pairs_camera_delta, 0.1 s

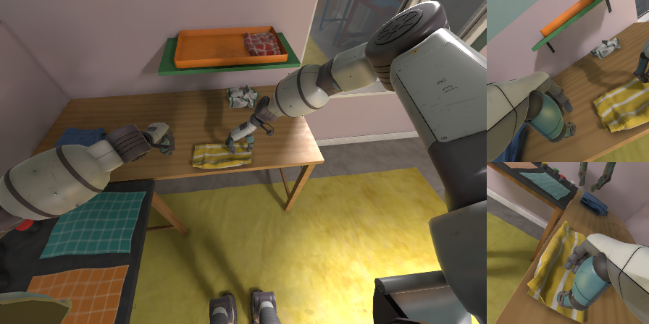R -12 -64 907, 0 58 81, -100 4 -3, 52, tips 21 22 153, 30 94 155, 6 94 155. L -301 -60 742, -2 43 90, 11 90 -42, 24, tips 21 -36 153, 30 -80 155, 5 -80 155. Base. Head -6 54. Camera 748, 0 -58 -81

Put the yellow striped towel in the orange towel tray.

R: position x=+0 y=+6 z=+9 grip=-1 thumb thumb_x=+0 thumb_y=+0 thumb_z=+0 index index_x=+0 index_y=+0 index_z=+0 middle middle_x=+0 middle_y=-1 middle_z=+0 | L: grip=+1 thumb thumb_x=+0 thumb_y=+0 thumb_z=+0 index index_x=+0 index_y=+0 index_z=+0 middle middle_x=+0 middle_y=+0 middle_z=+0 | base forward=+0 left=+0 turn_left=+0.0 | head pan=+0.1 tilt=+0.0
